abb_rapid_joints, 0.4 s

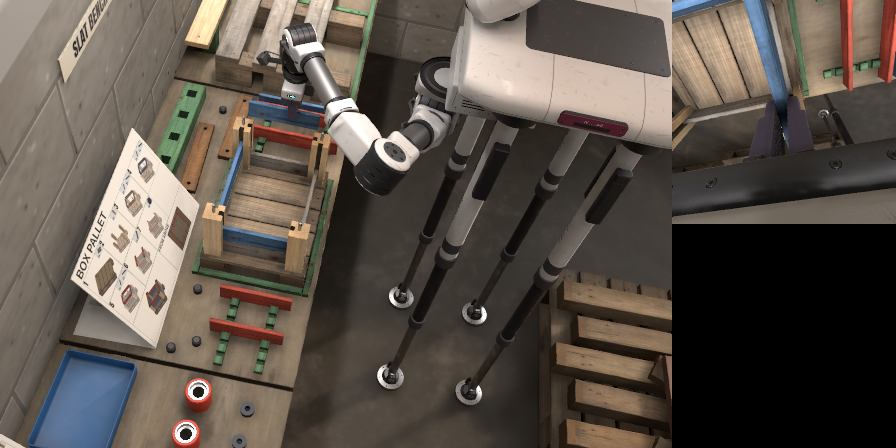R joints -76 109 71 129 64 92 -57, 578 38 294, 0 0 -100, 0 -100 0, 9. Torso joints 684. Base. Camera 413 1268 1583, 0 -59 -81, -98 -17 12
MoveAbsJ [-76.1,108.5,71.3,129.0,63.9,92.1,-56.6], vmax, fine, tool0;
g_MoveTo 8.9;
Set_torso [683.7];
Set_base [0.0,0.0,0.0];

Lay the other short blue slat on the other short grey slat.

MoveAbsJ [-76.0,107.7,73.4,130.0,65.8,90.7,-56.9], vmax, fine, tool0;
g_MoveTo 0.0;
Set_base [0.0,-0.2,0.0];
